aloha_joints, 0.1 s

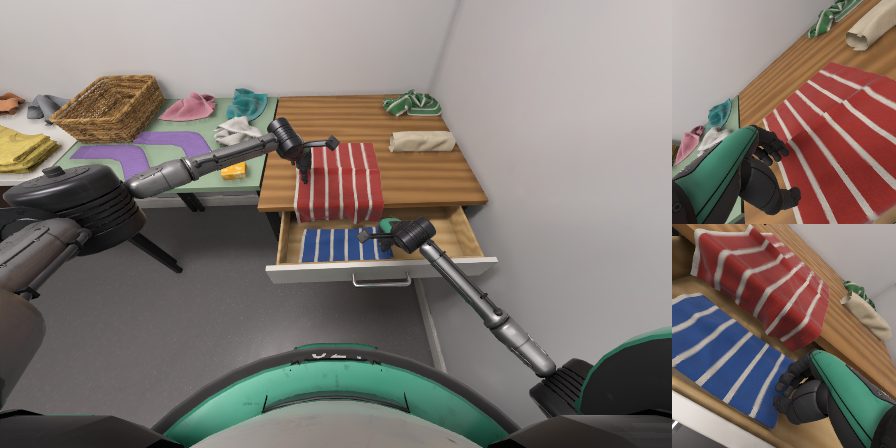R joints 7 27 -31 107 6 -67 36, 433 -142 756, -8 0 -100, 100 4 -8, 4, tips 15 38 124, 21 56 125, 4 56 125, -13 57 122, -28 59 110. L joints 71 26 -83 72 40 -57 58, 632 92 864, 0 0 -100, -100 1 0, 46, tips 15 -16 125, 21 -77 126, 4 -77 126, -13 -78 121, -28 -80 109. Torso joints 304. Base. Head 0 52. Camera 103 0 1349, 57 0 -82, 0 -100 0
[1.236, 0.451, -1.448, 1.256, 0.701, -0.995, 1.011, 0.48, 0.015, -0.016, 0.125, 0.021, -0.077, 0.126, 0.004, -0.077, 0.126, -0.013, -0.078, 0.121, -0.028, -0.080, 0.109, 0.116, 0.468, -0.537, 1.866, 0.112, -1.175, 0.624, 0.04, 0.015, 0.038, 0.124, 0.021, 0.056, 0.125, 0.004, 0.056, 0.125, -0.013, 0.057, 0.122, -0.028, 0.059, 0.110, 0.304, 0.000, 0.000, 0.000, -0.001, 0.899]

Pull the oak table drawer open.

[1.236, 0.451, -1.449, 1.256, 0.700, -0.995, 1.011, 0.48, 0.015, -0.016, 0.125, 0.021, -0.078, 0.125, 0.004, -0.078, 0.125, -0.013, -0.078, 0.121, -0.028, -0.080, 0.109, 0.106, 0.473, -0.536, 1.879, 0.109, -1.178, 0.628, 0.04, 0.015, 0.037, 0.124, 0.021, 0.057, 0.125, 0.004, 0.056, 0.125, -0.013, 0.057, 0.122, -0.028, 0.059, 0.110, 0.304, 0.000, 0.000, 0.000, -0.001, 0.899]
